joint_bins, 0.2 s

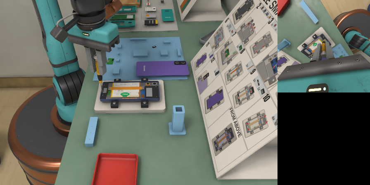R joints 38 -19 115 0 84 -123, 375 -248 979, -1 0 -100, -100 9 1, 15. Camera 679 -702 1364, -30 69 -66, 93 37 -3

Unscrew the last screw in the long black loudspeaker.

129 128 128 129 127 210 0
